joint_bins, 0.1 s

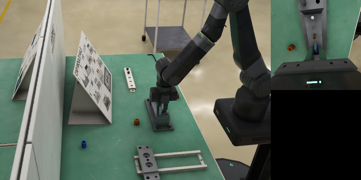R joints -5 37 105 0 38 95, 464 -32 58, 0 0 -100, -100 1 0, 18. Torso joints 444. Base. Camera 797 1026 917, -16 -81 -56, -99 17 4

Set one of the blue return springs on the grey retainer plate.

128 128 128 128 128 128 67 128 128 128 128
